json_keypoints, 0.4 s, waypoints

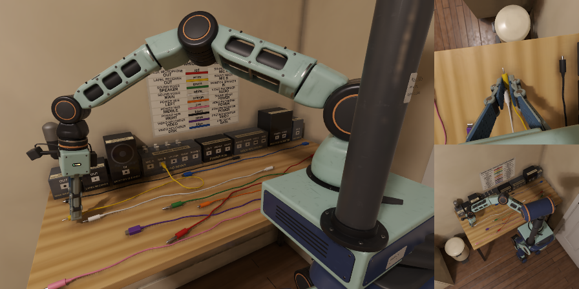R 421 538 43, -3 18 -98, 99 15 0, 12. Base. Camera -237 444 437, 82 -43 -36, -47 -88 -2
{"arm": {"points": [423.7, 516.4, 160.7, 405.0, 535.7, 42.7, 436.4, 540.3, 42.8]}, "base": [0.0, 0.0, 0.000]}

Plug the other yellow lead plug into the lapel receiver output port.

{"arm": {"points": [438.6, 506.2, 198.5, 432.6, 529.5, 80.5, 452.1, 525.0, 80.3]}, "base": [0.1, 0.0, 0.000]}
